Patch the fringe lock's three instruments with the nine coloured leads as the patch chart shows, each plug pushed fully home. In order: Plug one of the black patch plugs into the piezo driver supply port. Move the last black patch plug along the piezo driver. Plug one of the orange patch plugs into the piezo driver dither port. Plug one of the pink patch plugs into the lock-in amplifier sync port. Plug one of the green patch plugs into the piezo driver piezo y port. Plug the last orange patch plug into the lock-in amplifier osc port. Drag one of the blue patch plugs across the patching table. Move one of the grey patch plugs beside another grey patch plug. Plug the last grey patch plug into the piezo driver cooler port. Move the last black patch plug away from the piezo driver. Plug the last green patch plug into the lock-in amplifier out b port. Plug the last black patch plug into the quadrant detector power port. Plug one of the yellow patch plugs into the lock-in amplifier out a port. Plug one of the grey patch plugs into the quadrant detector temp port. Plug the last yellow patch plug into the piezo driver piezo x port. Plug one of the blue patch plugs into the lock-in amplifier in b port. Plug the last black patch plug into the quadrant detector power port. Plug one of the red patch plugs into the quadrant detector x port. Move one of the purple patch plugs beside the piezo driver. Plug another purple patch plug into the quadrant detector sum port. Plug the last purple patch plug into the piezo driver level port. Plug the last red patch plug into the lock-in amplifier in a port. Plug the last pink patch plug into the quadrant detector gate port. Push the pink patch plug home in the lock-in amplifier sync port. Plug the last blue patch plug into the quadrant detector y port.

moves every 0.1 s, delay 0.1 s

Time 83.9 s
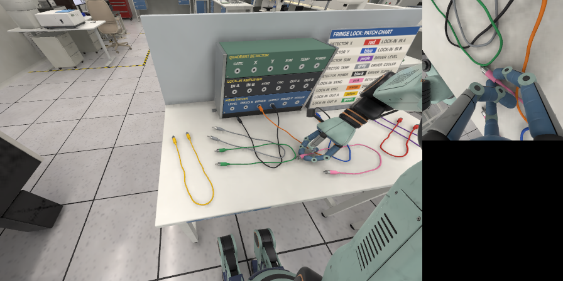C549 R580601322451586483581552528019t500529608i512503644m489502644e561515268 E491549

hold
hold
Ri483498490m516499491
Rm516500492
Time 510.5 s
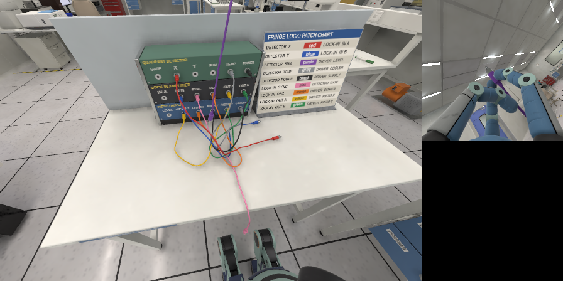C549 R514427318475431568476572565019t500528601i511505645m488505645e585513223 E491549

hold
hold
hold
hold
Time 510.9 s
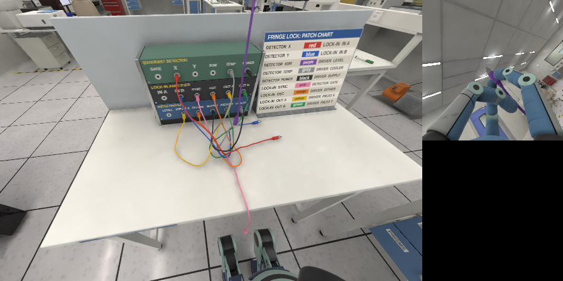C549 R514427318475431568476572565019t500528601i511505645m488505645e585513223 E491549

hold
hold
hold
hold
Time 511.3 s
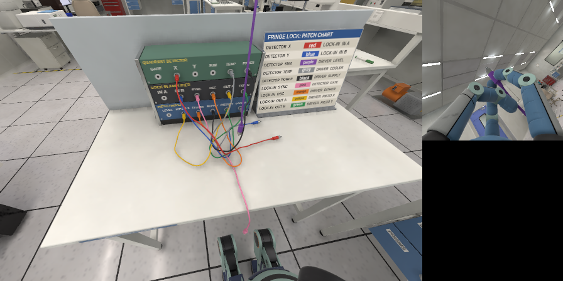C549 R514427318475431568476572565019t500528602i511505645m488505645e585513223 E491549

hold
hold
hold
hold
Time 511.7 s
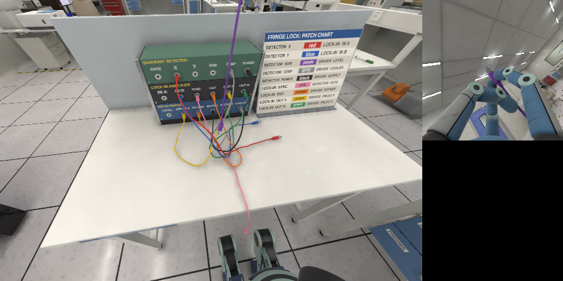C549 R514427318475431568476572565019t500528601i511505645m488505645e585513223 E491549

hold
hold
hold
hold
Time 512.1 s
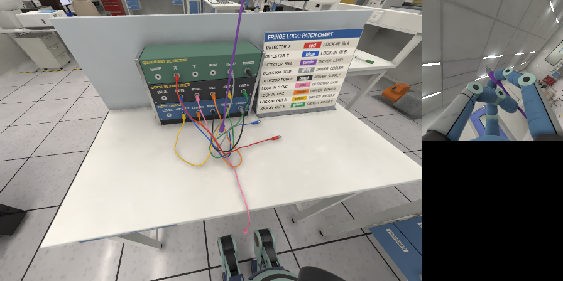C549 R514427318475431568476572565019t500528602i511505645m488505645e585513223 E491549

hold
hold
hold
hold
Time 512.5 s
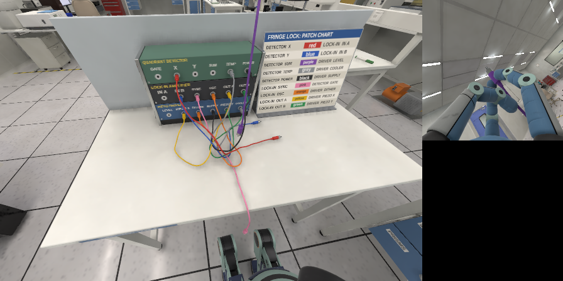C549 R514427318475431568476572565019t500528601i511505645m488505645e585513223 E491549

hold
hold
hold
hold
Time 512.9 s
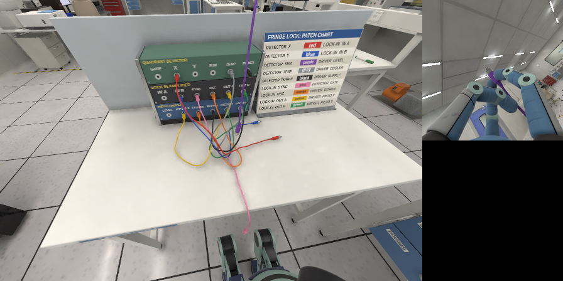C549 R514427318475431568476572565019t500528601i511505645m488505645e585513223 E491549

R506498501499502500500
R512497503499505501500
R518497504500508503500
R522497506499510503500
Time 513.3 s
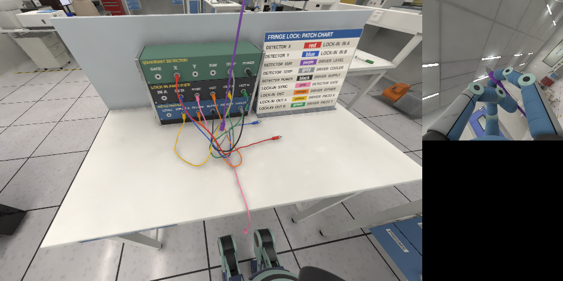C549 R517426319479431569478572565019t500528602i511505645m488505645e585512222 E491549

R527495507498512503500
R533494507498515504500
R536496508497517505500
R538497508496517505500
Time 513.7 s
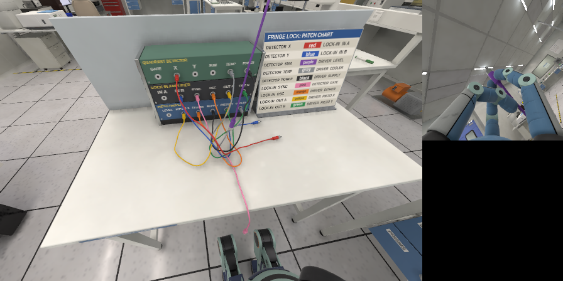C549 R530424322496432573487573567019t500528601i511505645m488505645e582512220 E491549

R539498506495517505500
R539501504493518505500
R540503503492518505500
R539505502491518505500
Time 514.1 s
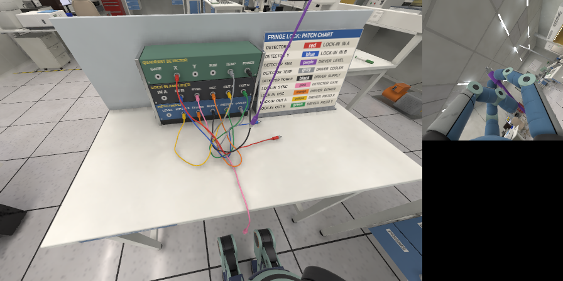C549 R548424324520439577499578563019t500528602i511505645m488505645e579511218 E491549

R538506500490518504500
R538509500489518504500
R538512498488517505500
R536514496487516505500
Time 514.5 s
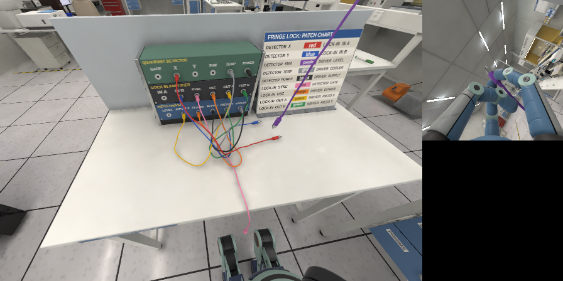C549 R565428324543452576509586550019t500528601i511505645m488505645e575510217 E491549

R535516493484516505500
R533518492483516506500
R531522492481514506500
R527526491481512507500
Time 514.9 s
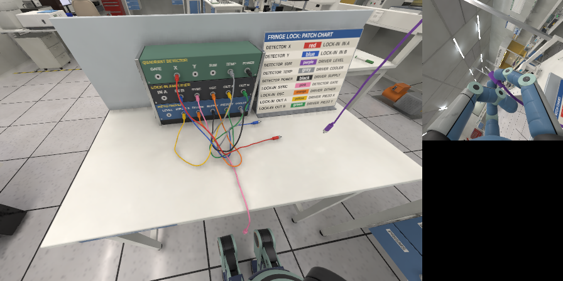C549 R581436321563473573511596526019t500528601i511505645m488505645e571509216 E491549

R521531492482509508500
R514534496484505509500
R507537499486502511500
R500537500488499512500
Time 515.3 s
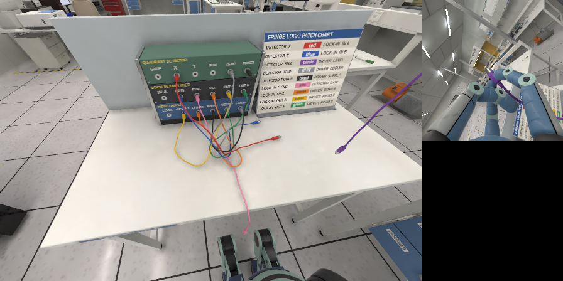C549 R589450318572499569501600500019t500528602i511505645m488505645e563509212 E491549

R493537501489495511500
R486533500491492509500
R483529500492491508500
R483525501493491507500
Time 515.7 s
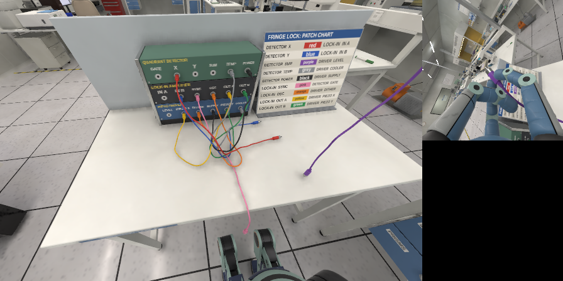C549 R585466318565519573488598485019t500528601i511505645m488505645e570510210 E491549

R485520501494492505500
R487515501496494503500
R493508500498497502500
hold
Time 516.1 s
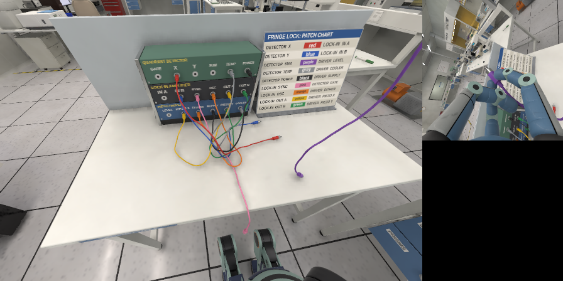C549 R578474319556528578484596477019t500528602i511505645m488505645e579512212 E491549

hold
R499500500499500500500
hold
hold
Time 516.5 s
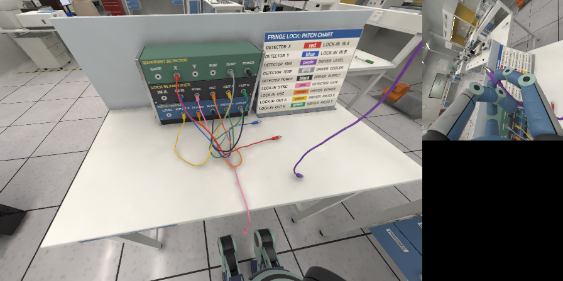C549 R578475319556529578484596476019t500528601i511505645m488505645e579512213 E491549

hold
hold
hold
hold
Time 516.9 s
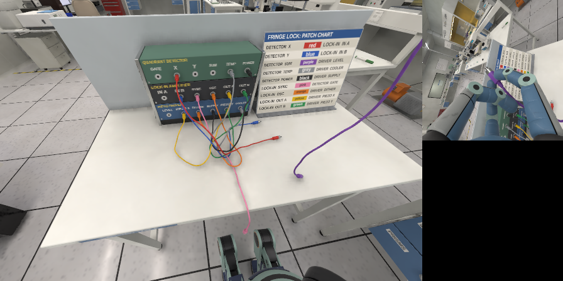C549 R578475319556529578484596476019t500528601i511505645m488505645e579512213 E491549

hold
hold
hold
hold
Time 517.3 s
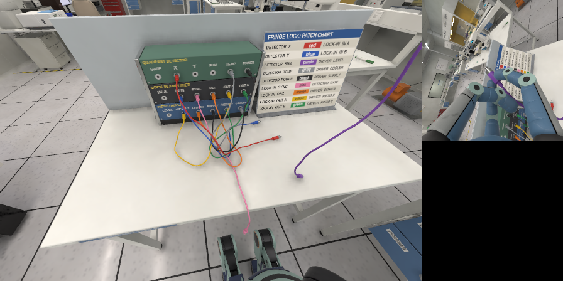C549 R578474319556529578484596476019t500528602i511505645m488505645e579512213 E491549

R499501500500499500500
R494507501496495500500
R487516502493491501500
R480523502491487503500
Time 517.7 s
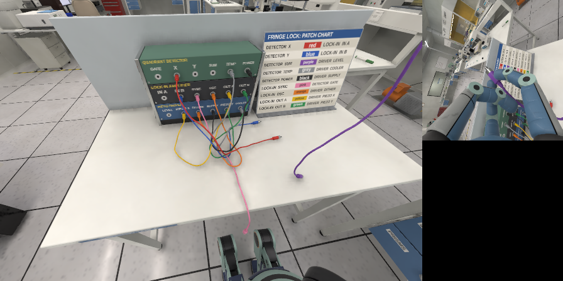C549 R576477319552532579485595472019t500528601i511505645m488505645e579512211 E491549

R474529503491484504500e471501470
R469531503493483505500e476502472
R466532503494484506500e494504484
R466534505493484505500
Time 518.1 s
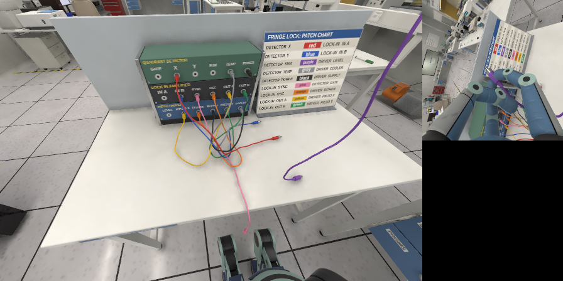C549 R565490321531544584487590458019t500528602i511505645m488505645e572513202 E491549

R464533505493484503500
R462531505493485502500
R462531505492485502500
R462530506493486501500
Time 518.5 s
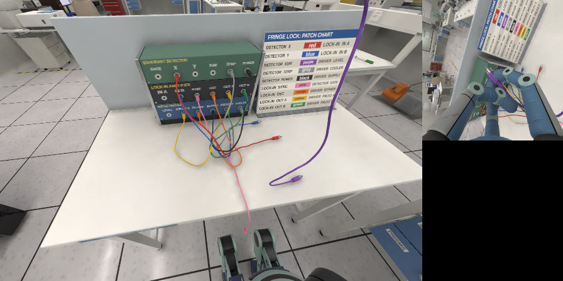C549 R549504323510553584494585447019t500528601i511505645m488505645e578514204 E491549

R460530507494486500500
R462529509495487500500
R462528509496488500500
R460528510496488500500
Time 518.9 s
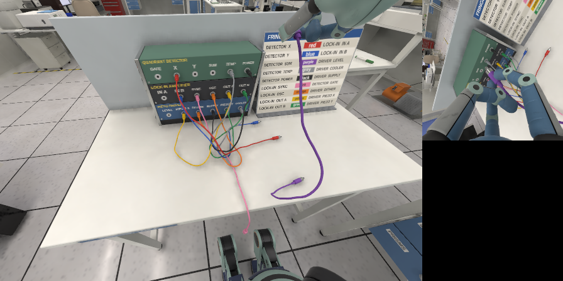C549 R532517326495560580506580440019t500528601i511505645m488505645e580513211 E491549

R461527511496488500500
R461528512496489500500
R462527513496491500500
R463526515497493500500
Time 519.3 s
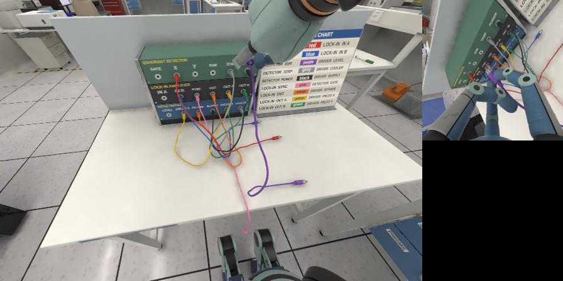C549 R514530331483565574516576437019t500528602i511505645m488505645e576510220 E491549

R465527518497495500500
R469528523497498500500
R475527529497502500500
R491525535498508500500
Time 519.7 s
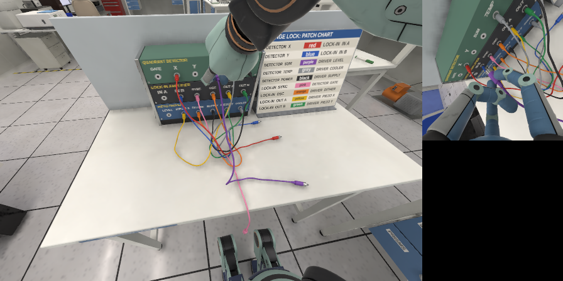C549 R500542340479569570520573434019t500528601i511505645m488505645e567508232 E491549

R506522538500512500500
R510515533501509500500
R508509525501505500500
R504504514
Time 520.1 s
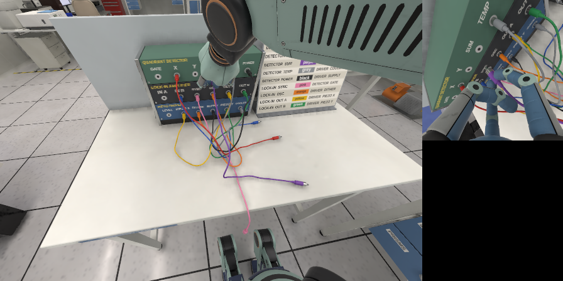C549 R501550355489570571511572431019t500528602i511505645m488505645e558507239 E491549

hold
hold
hold
R500499505499499499500
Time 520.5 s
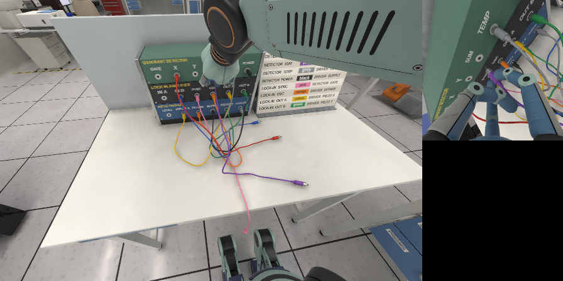C549 R502551357489569571510572431019t500528601i511505645m488505645e557507240 E491549

R500499510497498499500
R501500512497498500500
R501499511498498500500
R500499508
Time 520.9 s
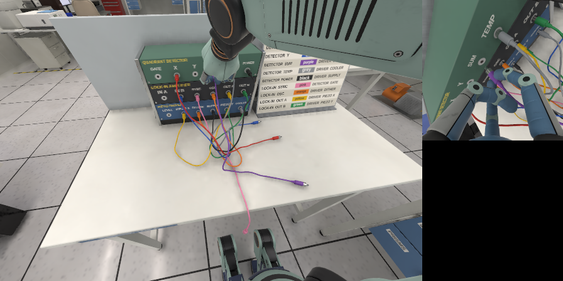C549 R502551361488572569512570429019t500528601i511505645m488505645e554507244 E491549

R499500505
R500500504
R500500504
R499500504
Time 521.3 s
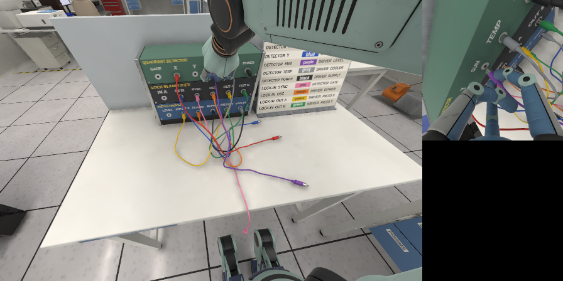C549 R502550363488572568513569429019t500528602i511505645m488505645e553508245 E491549

R499500504
R500500504
hold
hold
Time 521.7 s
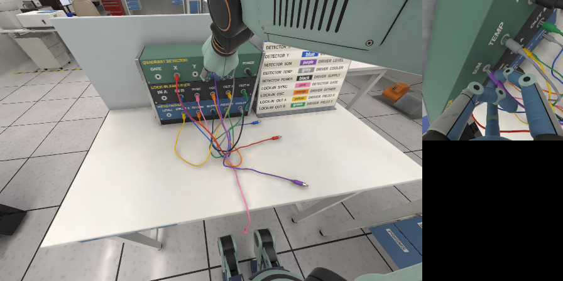C549 R502550364488572568513569429020t500528601i510506645m488507645e553508246 E491549

hold
hold
Rt500500501i489493495m511494496
Ri484491490m516491490
Rt500500499
